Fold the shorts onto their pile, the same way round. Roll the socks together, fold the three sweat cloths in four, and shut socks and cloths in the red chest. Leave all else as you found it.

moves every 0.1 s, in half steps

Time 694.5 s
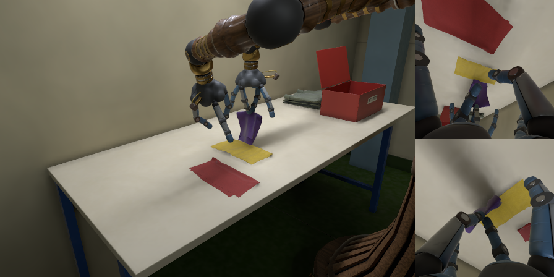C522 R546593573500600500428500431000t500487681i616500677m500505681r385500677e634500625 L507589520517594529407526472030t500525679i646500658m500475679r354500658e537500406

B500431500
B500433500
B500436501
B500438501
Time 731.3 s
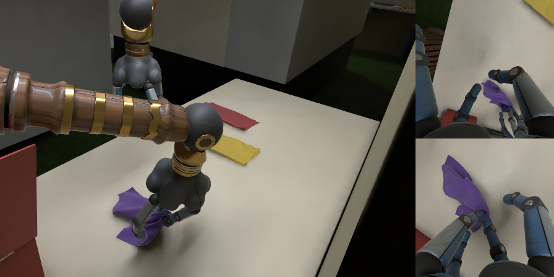C531 R488636385481596520566528431000t500488683i568500683m499506682r432500683e403540345 L460608452500600500578500563030t500525679i646500658m500475679r354500658e449512552

Ri496500499r504500499
Ri496500499r504500499
Ri496500499r504500499
Ri497500498r504500498
Ri497500498
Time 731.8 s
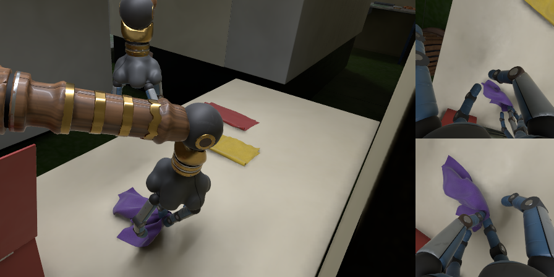C531 R488636385481596520566528431000t500489682i562500681m499507682r438500681e404540345 L460608452500600500578500563030t500525679i646500658m500475679r354500658e449512552

Ri497500498r503500498
Ri496500498r504500498
hold
hold
hold
hold
hold
hold
hold
hold
hold
hold
hold
hold
hold
Rm501460473
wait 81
R498474496496506498500 L504490498493502495500t500501500m500499500
R497450494492514497500e500478470 L512482497487502489500t500507500m500493500
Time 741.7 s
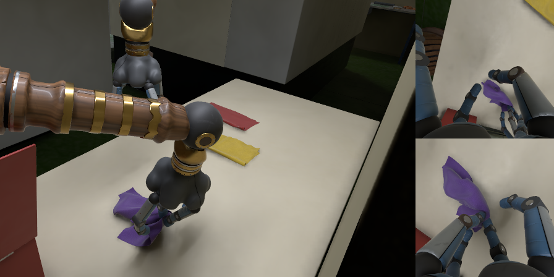C531 R489634384482596519565526429000t500489682i558500679m499507683r442500679e403539344 L461607451501600498578500562030t500525679i646500658m500475679r354500658e447512553

R497440492491516495500e502476464 L514478496482502488500t500510500m500490500
R497442492492514497500e501474474 L512480497482502488500
R499442492492514497500 L513482494482502488500
R499444494494516497500 L515482494482500488500
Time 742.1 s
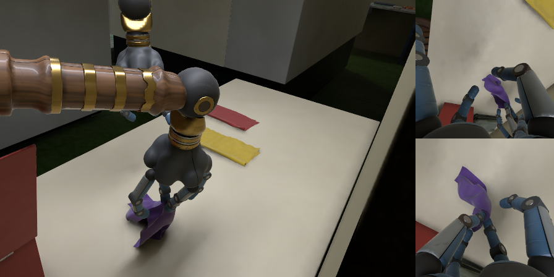C531 R489622383487598514557519420000t500489682i558500679m500507683r442500679e402534334 L465603450510598485580501561049t500535679i646500658m500466679r354500658e439513561

R499444492494516497500 L514482496482500488500
R501444492492514497500 L512480497484502488500
R499444492492514497500 L514480496484502488500
R499444494492516497500e507470493 L513482494482502488500
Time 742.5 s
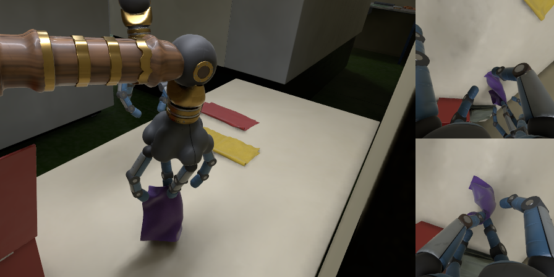C531 R490610381492599509547512413000t500490682i558500679m500507683r442500679e402529329 L469599449518595473580502560050t500535679i646500658m500465679r354500658e430515567

R501446488494518497500e505468489 L510486483482502488500
R500448482496522498500 L508490469482500488500
R499450478496524498500 L508492461482500488500
R500450480496524498500 L508492461482502486500
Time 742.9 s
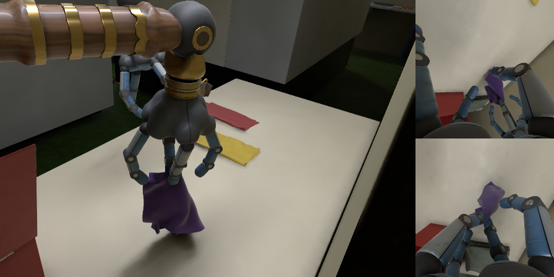C531 R491598378495600506533507406000t500490682i558500679m500507683r442500679e401523324 L472597443526588461581502559050t500535679i646500658m500465679r354500658e425522569

R500448480496526498500 L508492465482502486500
R500450482498526498500 L506492465482500486500
R498450482496524498500e503472492 L506492465482500486500
R500448480496524498500e505468493 L508492463482500486500
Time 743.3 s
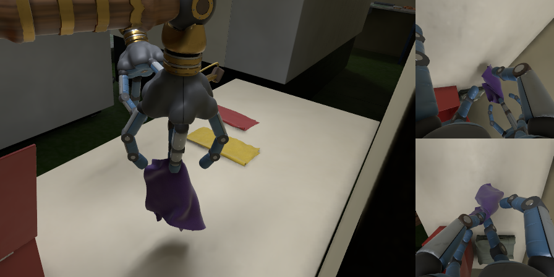C531 R491588373497600504514504401000t500490682i558500679m501507683r442500679e401518321 L475595434534579450582502557050t500535679i646500658m500465679r354500658e419532569

R502448480496524498500e504470496 L508492463482500488500
R500450480496524498500 L508492463482502488500
R500450480496524498500 L508492463482502486500
R500452480496524498500 L508492463482500486500
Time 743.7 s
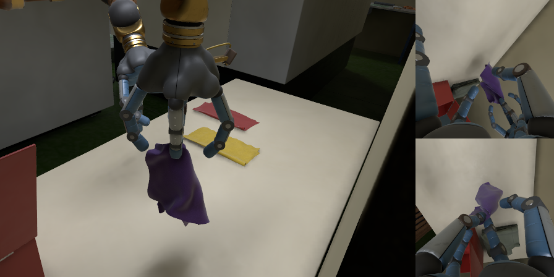C531 R492577369499600501495501400000t500490682i558500679m501507683r442500679e401512318 L478593426540569439583501556050t500535679i646500658m500465679r354500658e415542567

R498456482498524498500 L506494463482500488500
R498462482500524500500 L504498463483500490500
R498466480500526500500 L504498461485500490500
R498466480500526500500 L504498461484500488500e489542477
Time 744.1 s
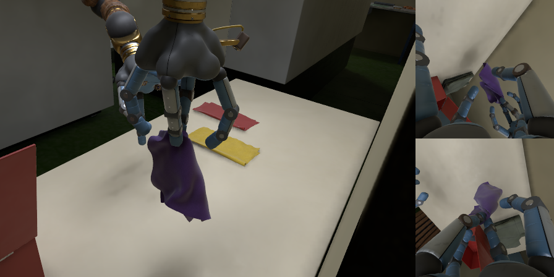C531 R493568365500600500476500403000t500490681i558500679m501507683r442500679e400509316 L480593417545557432583501556050t500535679i646500658m500465679r354500658e410554562

R496464482500524500500e502478500 L504498461484500488500e498530480
R496464482500524500500e502476500 L504498463485500490500e493536477
R496464482500524500500 L504498461485500490500e484548470
R496464482500524500500 L506498461484500488500
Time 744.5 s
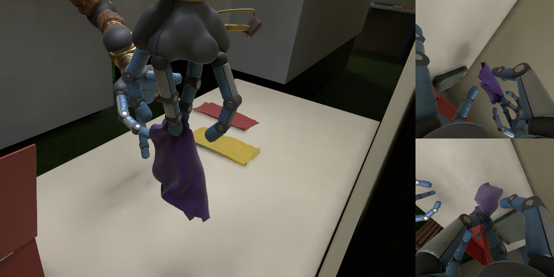C531 R493561361500600500458500409000t500490681i558500679m501507683r442500679e399505314 L481592408549545425583501555050t500535679i646500658m500465679r354500658e407562557

R496464482500524500500 L506498461484500488500
R496466480500524502500 L504498461485500490500
R498466480500524500500 L504500463487500489500
R498468484500524500500 L504498465487500489500
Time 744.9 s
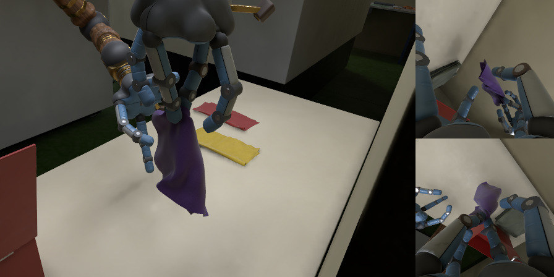C531 R493553357500600500442500419000t500490681i558500679m501507683r442500679e399502313 L483592400552532421584500555050t500535679i646500658m500465679r354500658e403572550

R497478490 L501498478491500493500
R496490496498504500500 L497498492
hold
hold
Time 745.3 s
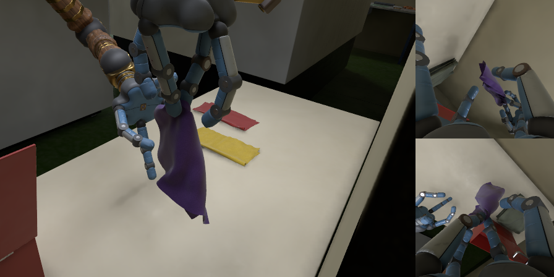C531 R493550355500600500436499423000t500490681i558500679m501507683r442500679e399500313 L484591397553528420584500555050t500535679i646500658m500465679r354500658e401576547

hold
hold
hold
hold
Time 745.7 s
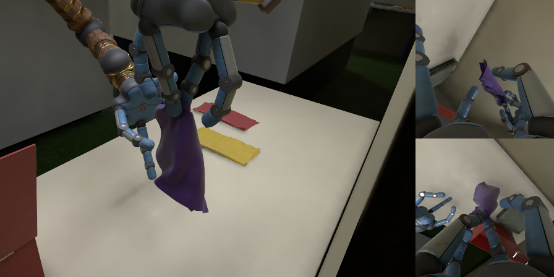C531 R493551355500600500437499423000t500490681i558500679m501507683r442500679e399500313 L484591397553528420584500555050t500535679i646500658m500465679r354500658e401576547

hold
hold
hold
hold
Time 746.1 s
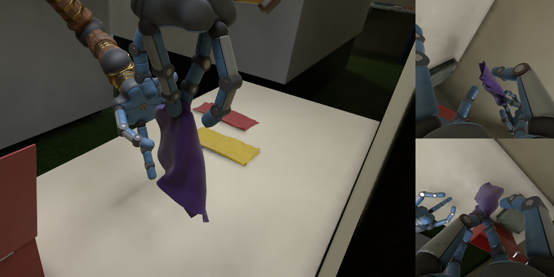C531 R493551355500600500437499423000t500490681i558500679m501507683r442500679e399500313 L484591397553528420584500555050t500535679i646500658m500465679r354500658e401576547

hold
hold
hold
hold
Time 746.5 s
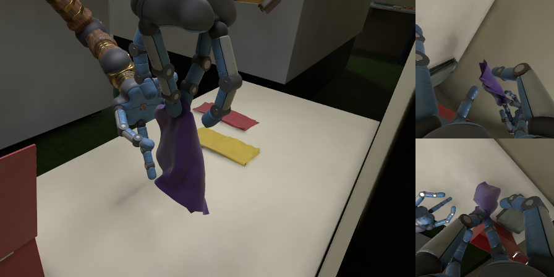C531 R493551355500600500437499423000t500490681i558500679m501507683r442500679e399500313 L484591397553528420584500555050t500535679i646500658m500465679r354500658e401576547

hold
hold
hold
hold
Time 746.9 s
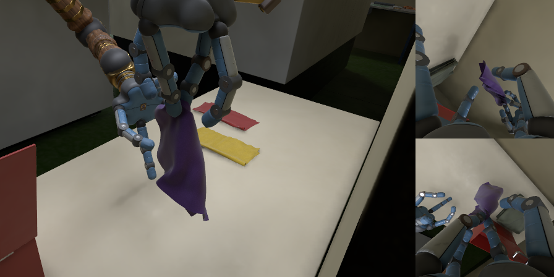C531 R493551355500600500437499423000t500490681i558500679m501507683r442500679e399500313 L484591397553528420584500555050t500535679i646500658m500465679r354500658e401576547

hold
hold
hold
hold
